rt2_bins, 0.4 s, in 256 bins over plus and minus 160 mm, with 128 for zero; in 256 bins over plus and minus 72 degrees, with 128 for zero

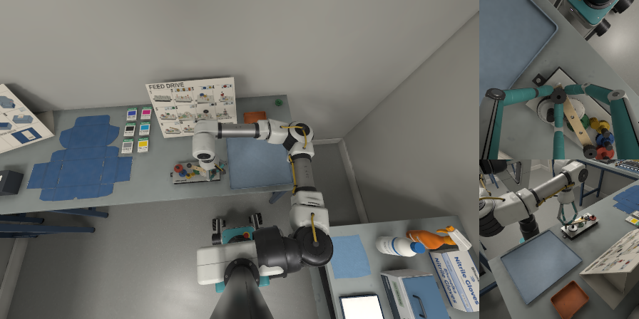R 405 82 880, 0 0 -100, -19 98 0, 20, tips 0 -17 198, 14 8 199, -15 8 198. Base. Camera 108 -11 1790, 36 -4 -93, -12 -99 0

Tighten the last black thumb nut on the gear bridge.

0 128 128 128 128 128 206 217 128 123 129 135 131 130 122 132 129 128 128 128
